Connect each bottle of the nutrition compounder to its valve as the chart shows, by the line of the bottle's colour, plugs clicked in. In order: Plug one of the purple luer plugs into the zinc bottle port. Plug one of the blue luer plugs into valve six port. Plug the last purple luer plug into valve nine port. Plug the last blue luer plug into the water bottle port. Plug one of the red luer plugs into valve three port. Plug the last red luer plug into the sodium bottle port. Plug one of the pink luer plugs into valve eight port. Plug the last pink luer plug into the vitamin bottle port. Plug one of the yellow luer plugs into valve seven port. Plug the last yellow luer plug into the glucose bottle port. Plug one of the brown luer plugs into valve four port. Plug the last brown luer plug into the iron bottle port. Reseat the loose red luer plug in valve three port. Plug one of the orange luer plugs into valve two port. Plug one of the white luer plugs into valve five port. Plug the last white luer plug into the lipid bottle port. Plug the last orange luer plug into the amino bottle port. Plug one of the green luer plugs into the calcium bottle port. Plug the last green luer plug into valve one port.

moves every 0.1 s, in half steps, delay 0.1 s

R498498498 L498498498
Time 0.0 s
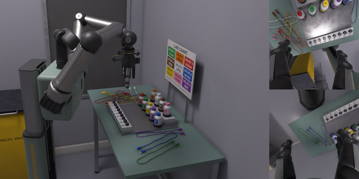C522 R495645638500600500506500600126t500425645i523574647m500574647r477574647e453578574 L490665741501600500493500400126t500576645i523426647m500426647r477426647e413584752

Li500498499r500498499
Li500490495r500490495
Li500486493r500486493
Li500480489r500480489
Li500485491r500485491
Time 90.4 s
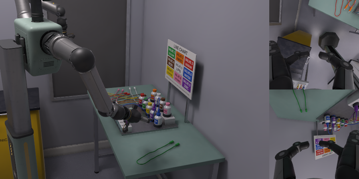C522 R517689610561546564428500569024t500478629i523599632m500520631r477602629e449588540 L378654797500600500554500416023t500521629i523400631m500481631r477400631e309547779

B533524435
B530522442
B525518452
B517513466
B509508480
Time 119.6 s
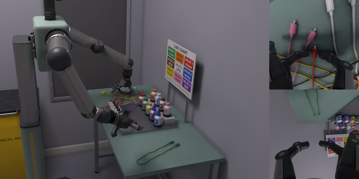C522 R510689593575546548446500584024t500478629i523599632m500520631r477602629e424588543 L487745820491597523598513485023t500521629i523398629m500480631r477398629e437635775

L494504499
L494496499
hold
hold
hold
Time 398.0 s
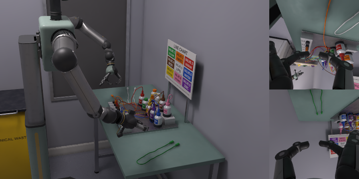C522 R517689593575546547447500585024t500478629i523599632m500520631r477602629e430589543 L470710784513587453593506535023t500521628i523397629m500481631r477398629e402601823

L528526613546536518500e612492456
L528528613547538514500e599508452
L528532615551538511500e587524450
L528534611552538509500e572530449
L524538603552538505500e559530453
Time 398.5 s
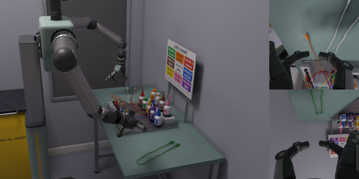C522 R517689592575546547447500585024t500478629i523599632m500520631r477602629e430588543 L477718815489599494599511505023t500521628i523397629m500481631r477398629e426603812

L522540590549536502500e540538463
L516542566538528499500e520552474
L510542543526518497500e515548479
L504528522516508497500e508530486
hold
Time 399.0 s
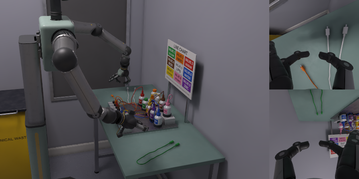C522 R517689592575546547447500585024t500478629i523599632m500520631r477602629e430588543 L481728834490595528598515486023t500521628i523397629m500481631r477398629e431612806

hold
hold
B501500500
B508504501
B520509502
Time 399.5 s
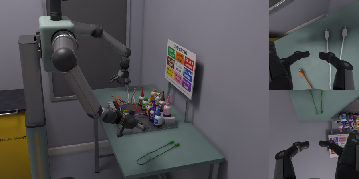C522 R517689592575546547447500585024t500478629i523599632m500520631r477602629e431589544 L482729835491595531598514485023t500521628i523397629m500481631r477398629e432613806

B531513503
B533514504
B525511503
hold
hold
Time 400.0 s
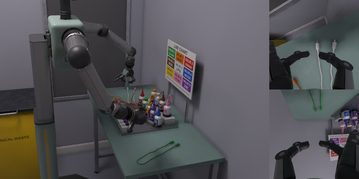C522 R531690605574547547446500584024t500478629i523599632m500520631r477602629e443589554 L493731847490595531598515486023t500521628i523397629m500481631r477398629e442614816

hold
hold
L504504501
hold
hold
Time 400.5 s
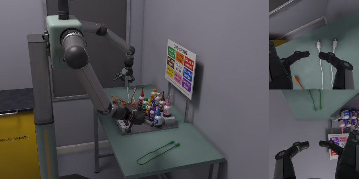C522 R528689602575546547447500584024t500478629i523599632m500520631r477602629e442589553 L490728845491594532598514486023t500521628i523397629m500481631r477398629e441613816

hold
hold
hold
R496498499 L499518504500502500500
L506544509500504500500e506546477
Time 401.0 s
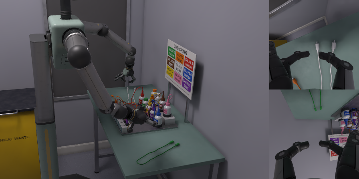C522 R529689604575546547446500584024t500478629i523599632m500520631r477602629e442588554 L491729846491595531598514486023t500521628i523397629m500481631r477398629e441613816

L504556511500504498500
L500554510500504498500
L499542504
L498530498
L496518501500500500500
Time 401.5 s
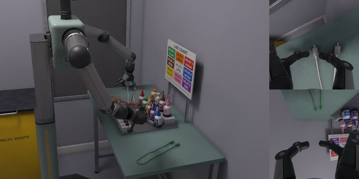C522 R530689604575547547446500584024t500478629i523599632m500520631r477602629e443589554 L493742848492595531598514483023t500521628i523397629m500481631r477398629e444625810

L496510501
L500504500
hold
hold
hold
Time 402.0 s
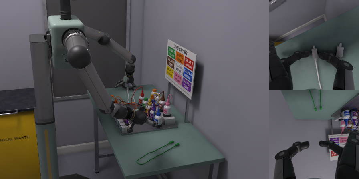C522 R530689604575546547446500584024t500478629i523599632m500520631r477602629e443589554 L493745848492595531598514483023t500521628i523397629m500481631r477398629e445628807

L496500501t500498501m500502500
L498502500t500495501m500505500
hold
Lm500505500
Lt500497500m500505500
Lt500497500m500505500
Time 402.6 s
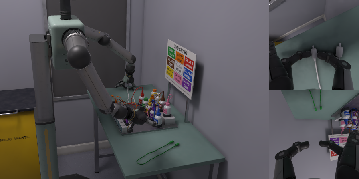C522 R530689604575546547446500584024t500478629i523599632m500520631r477602629e442589554 L493745848492595531598514483014t500516629i523397629m500485631r477398629e445628807

Lm500502500
Lt500499499i500501501m500505497r500501501
L496492501t500493495i500505504m500515490r500504503
L496482501t500487491i500506505m500523482r500506505
L496464501t500486491i500506505m500523483r500506505
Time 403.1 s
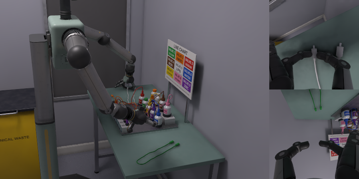C522 R530689604575546547446500584024t500478629i523599632m500520631r477602629e443589554 L493745848492595531598514483008t500515628i523398630m500489630r477399630e445628807

L496454501t500487493i500506505m500520487r500506505
L496468501t500491495i500506505m500515491r500506505
Lt500493497i500507505m500512494r500507505
L498498500i500507504m500512493r500507505
Li500507504r500504503
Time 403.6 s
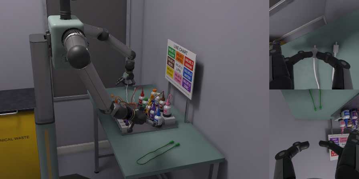C522 R529689604575546547446500584024t500478629i523599632m500520631r477602629e442589554 L493737848492595531598514483007t500514628i523409638m500489630r477409638e443621812

L498496498498498498500t500493496i500507504r500504502
L493474485482488499500i500507504r500501500
L491448469465478498500i500507504
L489430459456470493500m500513492r500503502
L487422451449466489500t500491494m500516490r500505503
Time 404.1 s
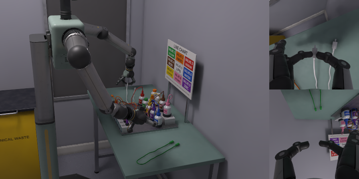C522 R530689604575546547446500584024t500478629i523599632m500520631r477602629e442589554 L492730843491599514599510492007t500514628i523419644m500489630r477413641e438615818

L486422444449464487500t500489493m500518488
L487422435449464487500t500488492i500501500m500521486r500502501
L489422423453466486500t500486491m500523484r500501500
L490428410457468487500t500485489i500501500m500525481r500501500
L491434402461470488500i500501500
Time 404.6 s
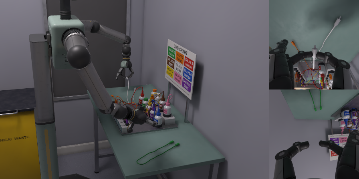C522 R529689604575546547446500584024t500478629i523599632m500520631r477602629e443589554 L490710824507595470597500523007t500514629i523422645m500490631r477418643e416609831

L491438400466474490500t500483489m500526480r500503501
L490438398467476487500r500503501
L492440398469476487500
L492444394469476487500e433496510
L491450392471476485500e438496507
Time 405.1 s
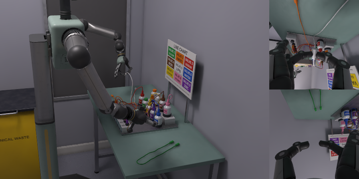C522 R530689604575546547446500584024t500478629i523599632m500520631r477602629e443589554 L489695799525583449590500544006t500514629i523423645m500489631r477421645e399609836

L493462390477476486500e450502503
L496474383481476487500e467512500
L497486379484478489500e489518498
L497496381486478490500
L499500380488478490500
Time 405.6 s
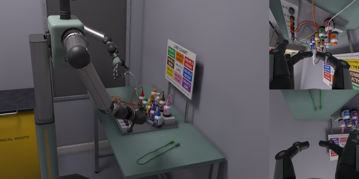C522 R529689604575546547446500584024t500478629i523599632m500520631r477602629e443589554 L488686768546568443578500563006t500514629i523422645m500489631r477421645e389611836

L499500378488480490500
L497502379490480490500
L495508381492480491500
L494518385495484493500e552580462
L493532388495490493500e550588451
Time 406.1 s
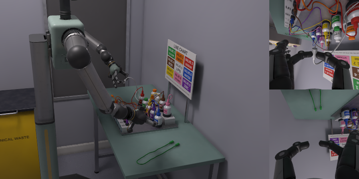C522 R530689604575546547446500584024t500478629i523599632m500520631r477602629e443589554 L489687732563558448563500577006t500513629i523422645m500489631r477421645e401630829

L490560406495492493500e531594444
L485586427497494494500e512592441
L483598448497496494500e498580443
L483602460497498494500e493568446
L490594475497498496500e496552454
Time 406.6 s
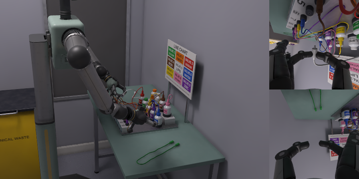C522 R530689604575546547446500584024t500478629i523599632m500520631r477602629e443589554 L487708711568553450559501581006t500513629i523422645m500489631r477421645e405652814

L496576487e500538464
L497540494500500498500e501520482
Lt500484490m500526481r500502501
L498500502t500488492i500502501m500521486r500503502
Lt500491495i500504502m500516491r500505502
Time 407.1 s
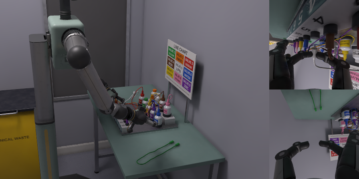C522 R530689604575546547446500584024t500478629i523599632m500520631r477602629e443589554 L486721708570551450558500581006t500513629i523422645m500489631r477422645e404658809

Li500502501m500515491r500502501
hold
Lt500491495i500498499r500498499
L500498502
hold
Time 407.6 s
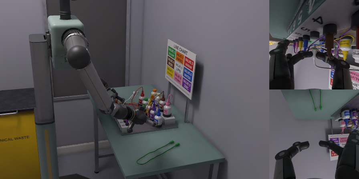C522 R530689604575546547446500584024t500478629i523599632m500520631r477602629e443589554 L486721708570551450558500581006t500514629i523425646m500490632r477425646e404657809

hold
hold
L490506502493500485500
L486512502487500474500
L484516503488502478500i500499500m500516490r500499500
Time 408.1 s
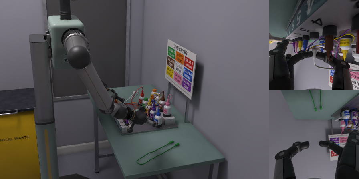C522 R530689604575546547446500584024t500478629i523599632m500520631r477602629e443589554 L486722708573545448558499581006t500514629i523423645m500490632r477423645e403658809

L490516502494502487500t500489493m500519488
L494514501497500492500t500487492m500521486
L496512501t500485490m500523483
L494508503t500484489m500525481
L491504506t500482488m500527478
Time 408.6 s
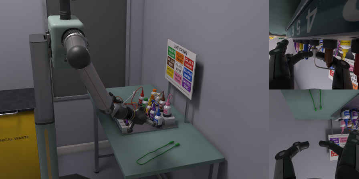C522 R530689604575546547446500584024t500478629i523599632m500520631r477602629e443589554 L485725708576535446559497581006t500514629i523422645m500490632r477422645e400662806

L489504506
L489506506500500502500
L491506506503500508500
L491504508508498511500
L489504508508498513500
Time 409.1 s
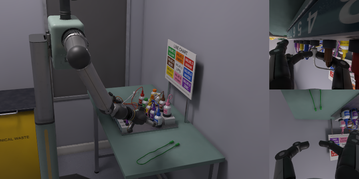C522 R530689604575546547446500584024t500478629i523599632m500520631r477602629e443589554 L484725709575539446559497581006t500513629i523422645m500489632r477422645e399661807

L489504508508500513500
L487506508511500514500
L486506511510500512500
L486506511508500509500
L487506508m500529477
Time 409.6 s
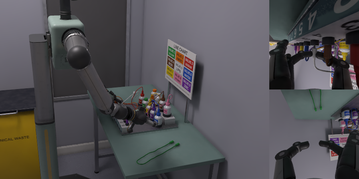C522 R530689604575546547446500584024t500478629i523599632m500520631r477602629e442589554 L483725709570550450559497580006t500513630i523422645m500489633r477422645e402659809

hold
hold
hold
hold
L489504508
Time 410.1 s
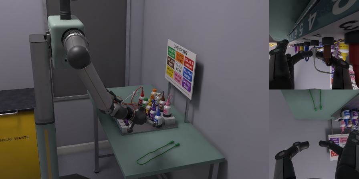C522 R530689604575546547446500584024t500478629i523599632m500520631r477602629e442589554 L483726709570551450559497580006t500513630i523422645m500489633r477422645e402659809

L487506508
L489508508
L489510508
L489512508
L489516508
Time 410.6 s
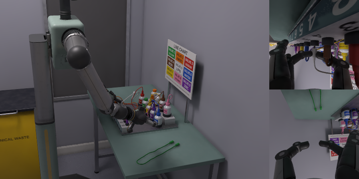C522 R530689604575546547446500584024t500478629i523599632m500520631r477602629e443589554 L483726709570550450559497580007t500513630i523422645m500489633r477422645e401659809

L491516506
L489518508
L489518508
L489520508
L489518508
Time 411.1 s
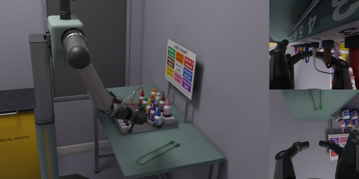C522 R530689604575546547446500584024t500478629i523599632m500520631r477602629e443589554 L483727709570550450559497581007t500513630i523422645m500489633r477422645e401659808

L489518508
L489512508
L491506506
L493504505
hold
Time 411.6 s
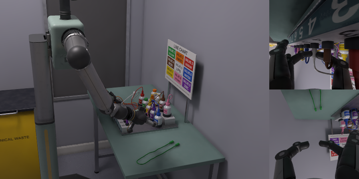C522 R530689604575546547446500584024t500478629i523599632m500520631r477602629e443589554 L483727709570551450559497580007t500513630i523422645m500489633r477422645e401659808

hold
hold
L498498500500500500500
hold
hold
hold
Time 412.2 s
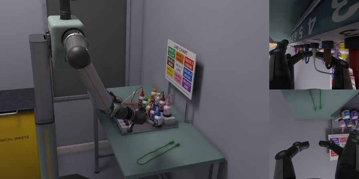C522 R530689604575546547446500584024t500478629i523599632m500520631r477602629e443589554 L483727709570551450559497580007t500513630i523422645m500489633r477422645e402659808

Lt500482487
L496498503t500485490i500496498m500525481r500495498
Lt500495496i500486492m500511491r500486492
Lt500504499i500483490m500497497r500482489
Lt500506499i500480486m500494497
Lt500506500i500486490m500493498r500487490
Lt500505500i500491493r500491493
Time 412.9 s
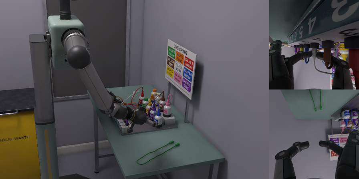C522 R530689604575546547446500584024t500478629i523599632m500520631r477602629e443589554 L483727709570551450559497580013t500517629i523404634m500486630r477405635e402659808

Lt500504500m500498500
Lm500500501
L498500500
hold
Lt500500501
Lt500499501
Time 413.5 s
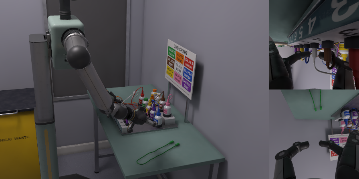C522 R530689604575546547446500584024t500478629i523599632m500520631r477602629e443589554 L483727709570551450559497580021t500521629i523397629m500483631r477397629e402659808

L495490505
L491476508t500498500
L489460508t500498500
L489446508498502502500t500498500
L488440510498504502500
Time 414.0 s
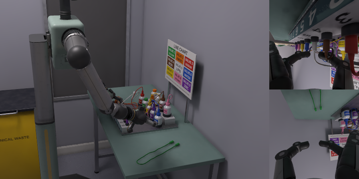C522 R530689604575546547446500584024t500478629i523599632m500520631r477602629e443589554 L481719711569552450560498580019t500519629i523397629m500483631r477397629e400656812

L486440513496506501500
L482446513496506501500
L480454514498504502500
L486472511
hold
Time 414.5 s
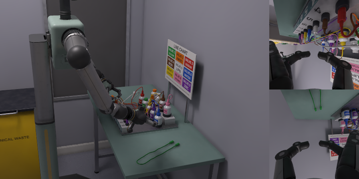C522 R530689604575546547446500584024t500478629i523599632m500520631r477602629e443589554 L477707714566552446563500578018t500519629i523397629m500483631r477397629e397648819

hold
hold
L492484526505512507500t500503500m500498500
L489470553513524518500
L500480583523534524500
L514500601530538529500e549406538
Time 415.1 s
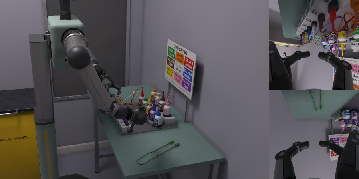C522 R530689604575546547446500584024t500478629i523599632m500520631r477602629e443589554 L476703719558558444569500572021t500520629i523397629m500482631r477397629e398639825

L526510615531538529500e557420523
L531516618531536527500e556442508
L531518618530532523500e559456498
L533518618530532521500
L533520616530530519500
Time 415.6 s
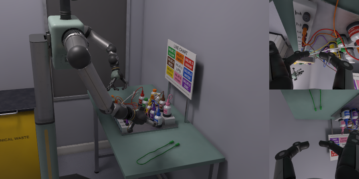C522 R530689604575546547446500584024t500478629i523599632m500520631r477602629e443589554 L483707749523583450589503546023t500521629i523397629m500481631r477397629e411620830

L534522614531530517500
L536526613531530515500
L538526613530528511500
L536526612532528511500
L534526612534528508500
